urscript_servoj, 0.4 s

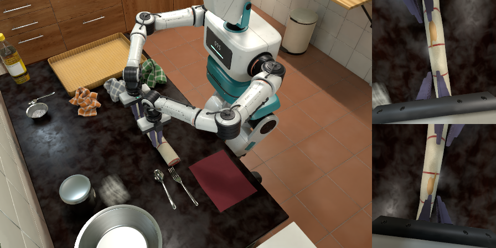R joints 93 13 -101 74 -84 81 -35, 517 -40 809, -1 0 -100, 100 9 -1, 15. L joints 91 29 -97 88 92 -84 -27, 502 131 812, 0 0 -100, -100 -8 0, 15. Torso joints 274. Base. Camera 755 910 1897, -29 -57 -77, -89 45 0
servoj([1.6254, 0.2185, -1.7599, 1.2870, -1.4584, 1.4189, -0.6110]) # right
rq_move(225) # right
servoj([1.5925, 0.5099, -1.6905, 1.5303, 1.5983, -1.4632, -0.4751]) # left
rq_move(224) # left
set_torso([0.274])
set_base([0.000, 0.000, 0.0000])

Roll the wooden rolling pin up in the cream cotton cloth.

servoj([1.6504, 0.2288, -1.7526, 1.3096, -1.4604, 1.4291, -0.5899]) # right
servoj([1.5891, 0.5111, -1.6937, 1.5315, 1.5943, -1.4596, -0.4741]) # left
